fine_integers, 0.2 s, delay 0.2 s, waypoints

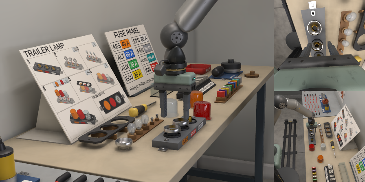R 269 -434 67, 0 0 -100, 0 -100 0, 57. Camera 1404 18 425, -87 -44 -23, -44 90 -4
26922,-43377,6665,31404,50,32,5706

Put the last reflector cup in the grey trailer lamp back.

34200,-47969,7322,31409,75,35,6852
